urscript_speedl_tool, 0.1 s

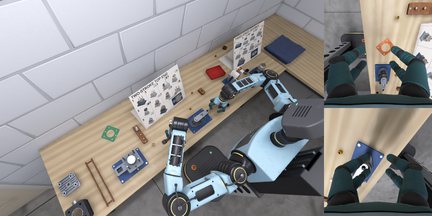R 420 939 502, -1 100 0, 92 1 -40, 36, tips 19 -26 131, 19 26 131, -19 26 131, -19 -26 131. L 106 848 247, 0 100 0, -60 0 80, 53, tips 19 35 131, 19 -35 131, -19 -35 131, -19 35 131. Base. Camera 1068, 4 88 46, 100 -4 0

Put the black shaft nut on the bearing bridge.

speedl(in_tool([0.150, 0.216, 0.044, 0.01, 0.03, -1.10]), a=5) # right
rq_move(172) # right
set_thumb([0.000, 0.000, 0.000]) # right
set_index([0.000, 0.000, 0.000]) # right
set_middle([0.000, 0.000, 0.000]) # right
set_ring([0.000, 0.000, 0.000]) # right
speedl(in_tool([0.000, 0.000, 0.000, 0.00, 0.00, 0.00]), a=5) # left
rq_move(134) # left
set_thumb([0.000, 0.000, 0.000]) # left
set_index([0.000, 0.000, 0.000]) # left
set_middle([0.000, 0.000, 0.000]) # left
set_ring([0.000, 0.000, 0.000]) # left
set_base([0.000, 0.000, 0.00])
